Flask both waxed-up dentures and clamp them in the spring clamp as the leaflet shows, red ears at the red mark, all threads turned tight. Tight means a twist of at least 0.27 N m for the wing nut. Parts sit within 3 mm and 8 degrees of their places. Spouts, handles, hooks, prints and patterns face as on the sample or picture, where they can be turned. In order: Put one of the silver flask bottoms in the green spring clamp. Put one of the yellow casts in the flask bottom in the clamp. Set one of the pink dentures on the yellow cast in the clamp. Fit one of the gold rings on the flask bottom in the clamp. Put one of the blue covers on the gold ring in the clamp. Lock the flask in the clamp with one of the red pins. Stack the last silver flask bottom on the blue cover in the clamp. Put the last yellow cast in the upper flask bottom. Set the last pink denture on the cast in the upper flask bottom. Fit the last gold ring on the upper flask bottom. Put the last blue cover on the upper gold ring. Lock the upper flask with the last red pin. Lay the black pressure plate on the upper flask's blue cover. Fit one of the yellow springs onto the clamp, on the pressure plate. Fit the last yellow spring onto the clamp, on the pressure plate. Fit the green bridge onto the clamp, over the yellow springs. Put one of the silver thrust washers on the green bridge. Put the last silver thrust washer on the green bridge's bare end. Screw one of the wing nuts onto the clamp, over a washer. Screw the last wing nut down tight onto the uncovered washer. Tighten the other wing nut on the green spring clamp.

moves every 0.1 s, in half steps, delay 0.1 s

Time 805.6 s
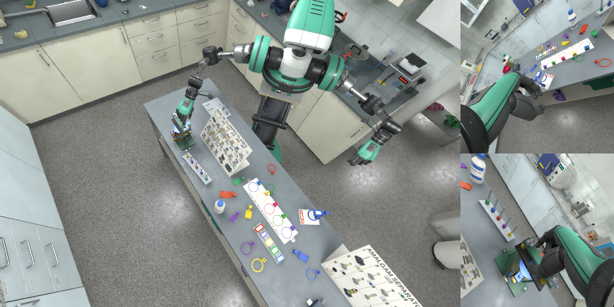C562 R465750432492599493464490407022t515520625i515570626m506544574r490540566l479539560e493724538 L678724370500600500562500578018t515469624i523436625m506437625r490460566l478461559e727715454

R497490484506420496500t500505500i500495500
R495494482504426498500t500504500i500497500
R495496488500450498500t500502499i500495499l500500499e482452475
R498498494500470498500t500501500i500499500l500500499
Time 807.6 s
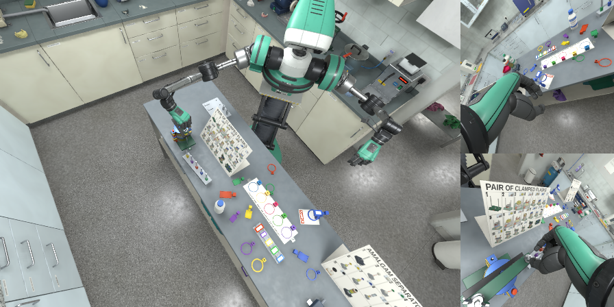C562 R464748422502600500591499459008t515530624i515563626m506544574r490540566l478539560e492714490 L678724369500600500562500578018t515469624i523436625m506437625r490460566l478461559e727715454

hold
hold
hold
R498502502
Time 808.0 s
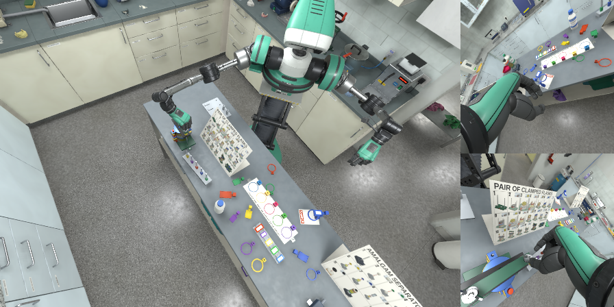C562 R464749421501600501594500467008t515530624i515563626m506544574r490540566l478539560e493712486 L679724370500600500562500578018t515469624i523436625m506437625r490460566l478461559e727715454

R498506500
R498510500500502500500
R498510500
R498510500500502500500
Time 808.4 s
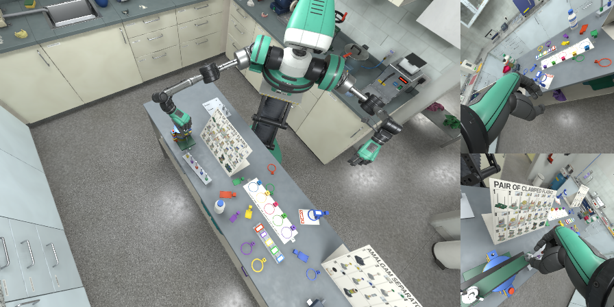C562 R464750421501600501594500466008t515530624i515563626m506544574r490540566l478539560e493712486 L679724370500600500562500578018t515469624i523436625m506437625r490460566l478461559e727715454

R498510500500502500500
R498512500
R498512500500502500500
R500512498500502500500
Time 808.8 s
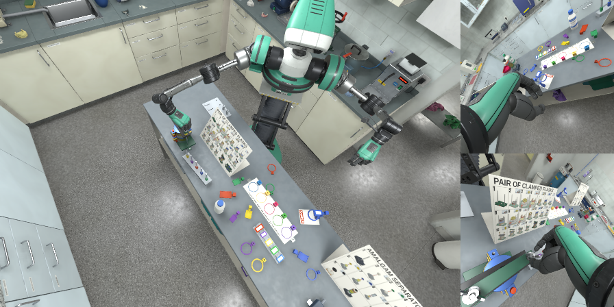C562 R463753421501600501593500464008t515530624i515563626m506544574r490540566l478539560e493713486 L678724370500600500562500578018t515469624i523436625m506437625r490460566l478461559e727715454

R500510500500504500500
R500510500
hold
R500502500
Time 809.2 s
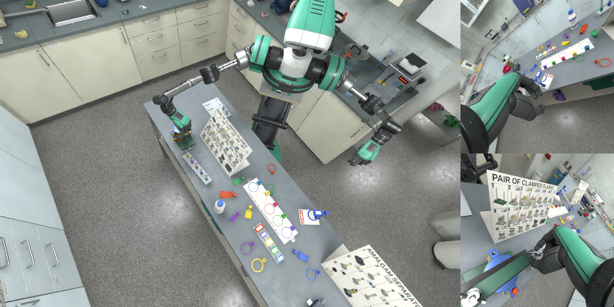C562 R463755421501600501593500463008t515530624i515563626m506544574r490540566l478539560e493714487 L678724370500600500562500578018t515469624i523436625m506437625r490460566l478461559e727715454

hold
hold
R500500500500540500500t500502500i500497500
R498500500500578500500t500504499i500496499l501500499
R498498504500596500500t501511497i502488496m500500498r500500498l501500498e472530628
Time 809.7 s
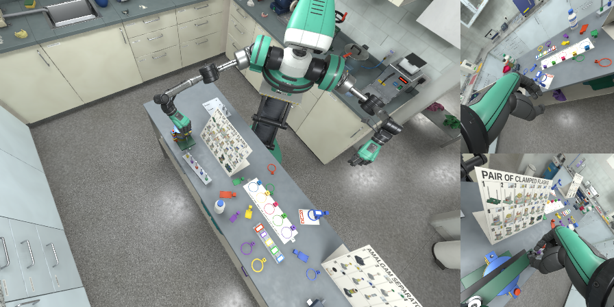C562 R463755421500600502580501440006t515532624i515562626m506544574r490540566l479539560e491719497 L679724369500600500562500578018t515469624i523436625m506437625r490460566l478461559e727715454

R500496504500596500500t500502499i501496499m499500500r500499500l500500499
R502498502500598500500t500505499i501492498m500500499r500500499l500500499
R502498500498598500500t502509497i502486495m500500497r500500497l500500498
R502498500498598500500t503514496i502482494
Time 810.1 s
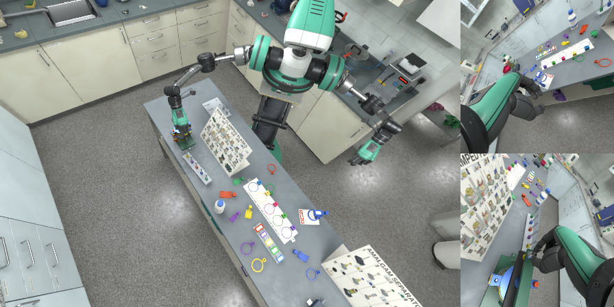C562 R463755421501600502532502405002t514535623i516560625m506544573r490540565l479539559e488718514 L679724370500600500562500578018t515469624i523436625m506437625r490460566l478461559e727715454

R502498500498596500500t503512496i502485495m500500497r500500497l501501497
R504502502500596500500t502508498i501491497m500500497r500500497
R504504502502596500500t502504499i501494498m500500497l501501498
R504506500502598500500t502501500i500497499m500500497r500500497l500500498
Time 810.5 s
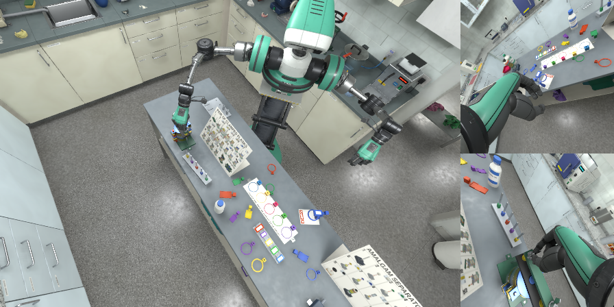C562 R463755421501600501465501406000t513538623i516556624m506544569r490540561l479540555e486707527 L678724370500600500562500578018t515469624i523436625m506437625r490460566l478461559e727715454

R502506500500598500500t502499500i500499499m500500497r500501497l500500498
R502506502500598500500t503498501i500500499r500501499l500501498
R500506502502598500500t503497501i500501501m499500500r500502500l500501500
R500504500502600500500t502497501i500501501m500500502r500501502l500500502
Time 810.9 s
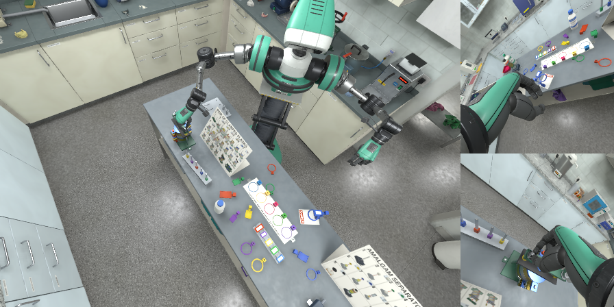C562 R463754421501600500409501458000t514537623i517556624m506544566r490541559l479541553e488719517 L679724370500600500562500578018t515469624i523436625m506437625r490460566l478461559e727715454

R500504500502596500500t502500500i500499500
R502506500504580500500t501500500i499500500
R502506502504562500500t501499500i499501500m500500501
R502506502502552500500i499502501m500500501r500500501e515504451
